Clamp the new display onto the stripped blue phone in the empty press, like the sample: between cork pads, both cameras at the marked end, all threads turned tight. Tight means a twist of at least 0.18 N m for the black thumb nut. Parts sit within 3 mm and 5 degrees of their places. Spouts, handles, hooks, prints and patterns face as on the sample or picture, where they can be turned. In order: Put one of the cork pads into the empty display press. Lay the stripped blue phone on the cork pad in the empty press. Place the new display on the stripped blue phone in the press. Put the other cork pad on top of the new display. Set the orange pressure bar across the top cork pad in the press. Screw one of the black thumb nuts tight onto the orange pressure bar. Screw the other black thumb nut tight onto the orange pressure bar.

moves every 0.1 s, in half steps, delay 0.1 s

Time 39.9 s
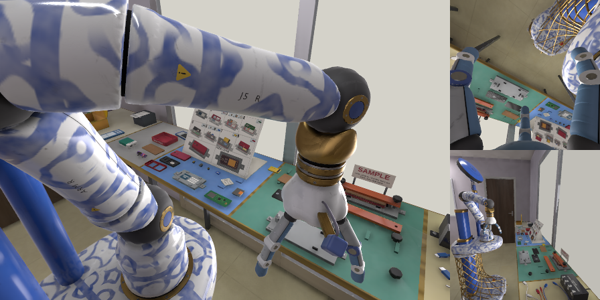C529 R534581320501600500418501557142t500418647i571541647m429541647e457504299

hold
B501503500
B505511500
B509522500
B514533500
B517542500
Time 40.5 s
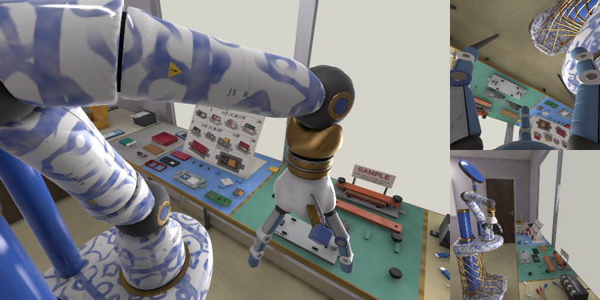C529 R530581326501600500418501557142t500418647i571541647m429541647e454504303

B520549500
B523556500
B525559501
B525561501
B525560500
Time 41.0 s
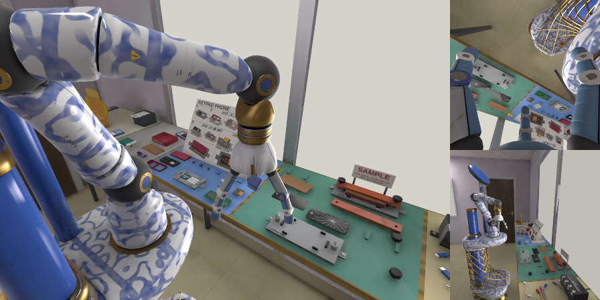C529 R513581352501600500418501557142t500418647i571541647m429541647e438504327

B524558500
B522553500
B520547500
B516538500
B512529500
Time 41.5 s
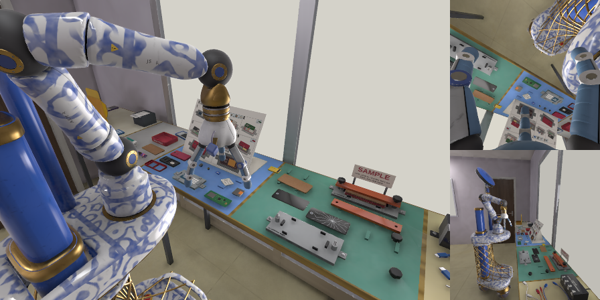C529 R496581378501600500418501557142t500418647i571541647m429541647e421504354

B507518500
B503508500
hold
hold
hold
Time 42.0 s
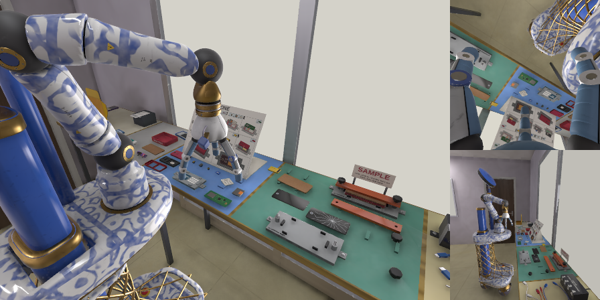C529 R493581384501600500418501557142t500418647i571541647m429541647e415504362

hold
R497502515t500505500i495497500m505497500
R495506533t500511500i491495500m509495500
R490510558t500512500i490494500m510494500
R486514579t500510499i491495499m509495499
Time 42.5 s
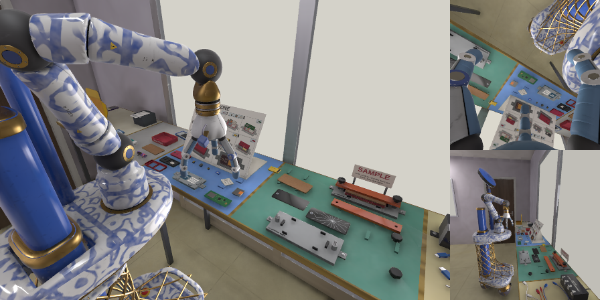C529 R492582388501600500418501557132t500426647i564537647m436537647e416503363

R480518595t500507500i491495500m509495500
R477518600500502500500t500505500i490495500m509495500
R475518603501502498500t500505500i490494500m510494500
R473520602501502498500t500506500i490494500m510494500
R470520603501502498500t500507500i490494500m510494500
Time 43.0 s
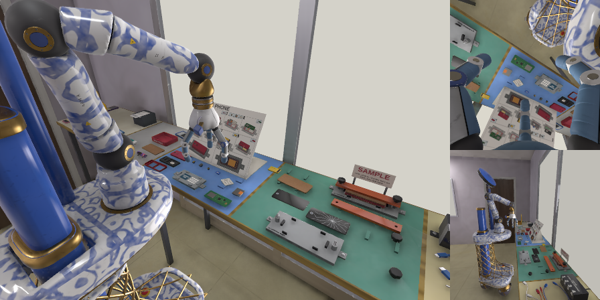C529 R486587414501600499418502558103t500437647i550529647m450529647e420499372

R469520602501502498500t500508500i496498500m504498500
R465520599500502500500t500508500i496498500m504498500
R464518598500502500500t500509500
R463518600501502498500t500499500i495497499m505497499
R460520601t500511499i481489496m520489496
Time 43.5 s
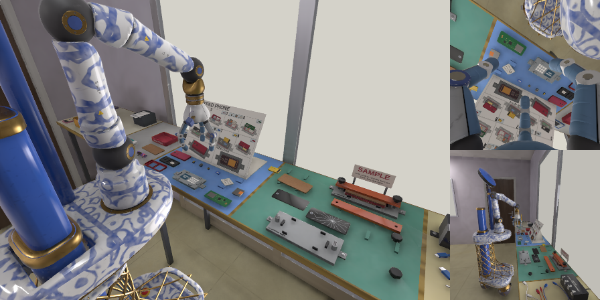C529 R477592441503600497419504559084t500449647i542525647m457525647e425495388

R458520597503502499500t500503500i500499500m501500500
R456520596501502498500t500512499i492495499m508495499
R450520597t500498500i510505501m490505501
R449520596501502498500m493504501
R448520593i507505501
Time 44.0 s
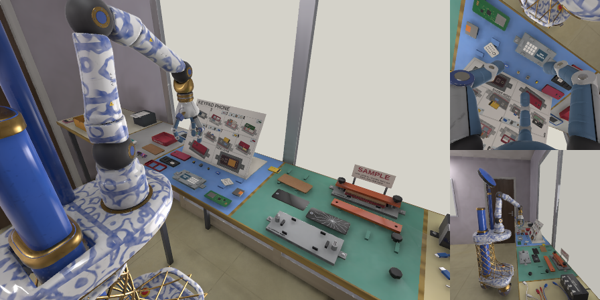C529 R465598467504600496420506560069t500455646i536521646m464521646e425494408

R445520591
R442520591503502499500
R440518590501502498500
R440518587
R436520585500502500500e469526568
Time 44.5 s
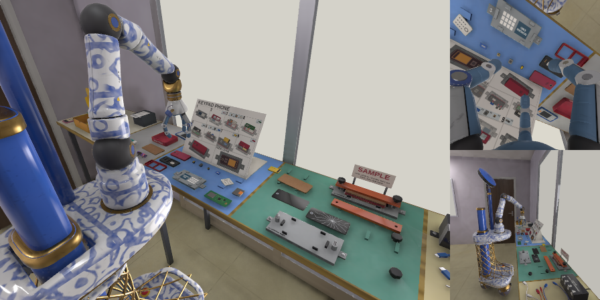C529 R450604491505600495421507561080t500452646i541524647m458524647e422497428

R434522586
R430520583501502498500
R430520581
R428520580
R426520578500502500500
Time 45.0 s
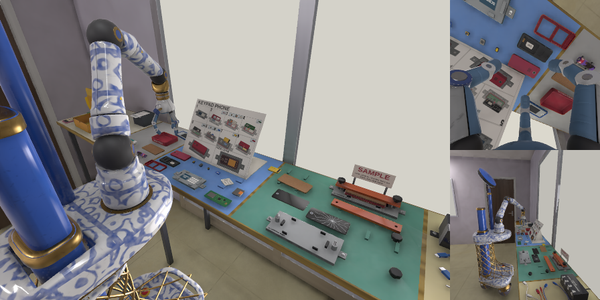C529 R431610513506600494423508563080t500452646i541524647m458524647e414506445

R423520576
R423522573
R423524569503502499500e460552550
R424528565
R428534558
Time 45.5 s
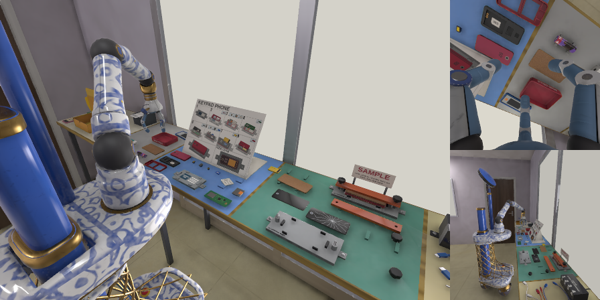C529 R411616532507600493424509564080t500452646i541524647m458524647e405519461

R450536543
R468534527
R484526513
R494520506
R502514501500500500500
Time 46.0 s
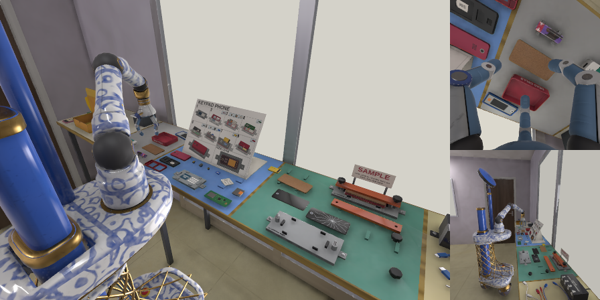C529 R400624540506600494424509564080t500452646i541524647m458524647e399530469

R503508499
hold
R500500500
R500500500
hold
R500502500
R499516502
